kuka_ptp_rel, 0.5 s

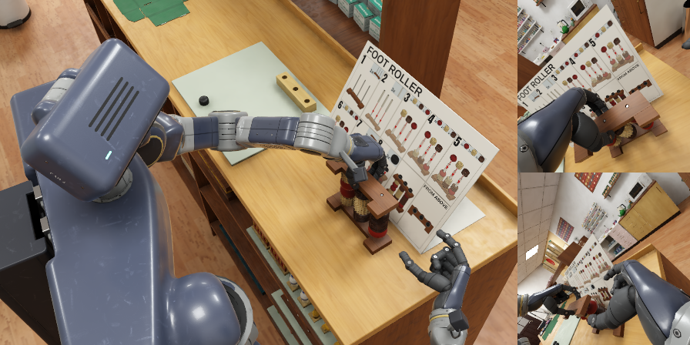R joints 55 23 -49 78 106 -66 4, 521 -120 1022, -10 100 0, 100 10 0, 50, tips 15 3 124, 15 91 125, 6 44 75, -10 40 66, -21 39 60. L joints 23 53 -63 104 19 -102 57, 509 82 1013, 1 0 -100, -99 -13 -1, 32, tips 15 -23 124, 23 -70 125, 6 -70 125, -10 -43 56, -22 -42 51. Torso joints 629. Base. Camera 90 -535 1972, 18 60 -78, 91 -40 -10

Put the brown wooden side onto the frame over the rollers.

R: PTP_REL {A1 0.02, A2 -0.02, A3 -0.01, A4 0.05, A5 -0.03, A6 0.00, A7 0.02}
L: PTP_REL {A1 0.55, A2 -1.03, A3 -0.77, A4 0.26, A5 -0.81, A6 0.64, A7 0.04}
L: GRIP(17.4)
L: SET_thumb({thumb_x -2.2, thumb_y 5.1, thumb_z 2.0})
L: SET_index({index_x 0.2, index_y -2.9, index_z 0.9})
L: SET_middle({middle_x 0.2, middle_y -2.4, middle_z 0.7})
